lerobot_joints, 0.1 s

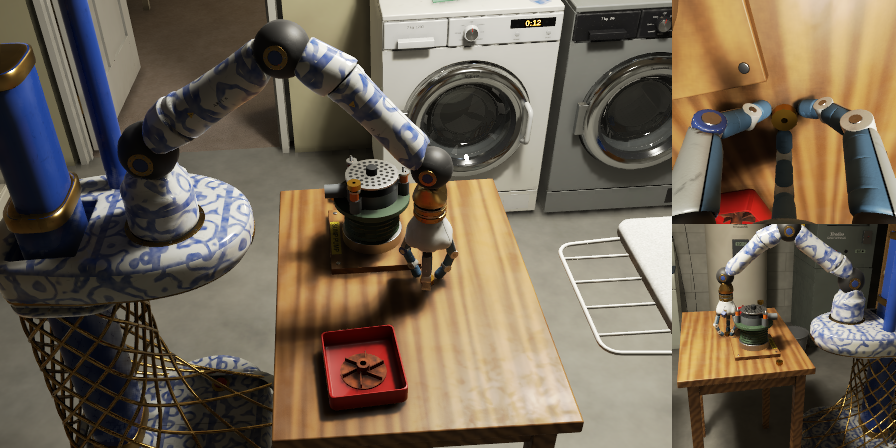R joints 6 47 -9 88 10 46 21, 575 -113 820, 0 0 -100, 76 -65 0, 31, tips 0 -23 147, 21 12 147, -20 12 147. Torso joints 508. Base. Camera 410 -1197 1784, -1 80 -61, 100 -3 -4
{"j1.pos": 6.4, "j2.pos": 47.1, "j3.pos": -9.0, "j4.pos": 87.6, "j5.pos": 9.5, "j6.pos": 46.1, "j7.pos": 21.4, "grip.pos": 22, "thumb_x.pos": 0.0, "thumb_y.pos": -23.0, "thumb_z.pos": 146.7, "index_x.pos": 21.3, "index_y.pos": 12.0, "index_z.pos": 146.6, "middle_x.pos": -20.0, "middle_y.pos": 11.9, "middle_z.pos": 146.8, "t1.pos": 507.7, "forward.pos": 0.0, "left.pos": 0.0, "turn_left.pos": 0.0}

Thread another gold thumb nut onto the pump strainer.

{"j1.pos": 6.4, "j2.pos": 47.5, "j3.pos": -9.0, "j4.pos": 87.6, "j5.pos": 9.6, "j6.pos": 45.7, "j7.pos": 21.4, "grip.pos": 16, "thumb_x.pos": 0.0, "thumb_y.pos": -18.0, "thumb_z.pos": 146.8, "index_x.pos": 17.3, "index_y.pos": 10.0, "index_z.pos": 146.6, "middle_x.pos": -16.0, "middle_y.pos": 8.9, "middle_z.pos": 146.8, "t1.pos": 507.7, "forward.pos": 0.0, "left.pos": 0.1, "turn_left.pos": 0.0}
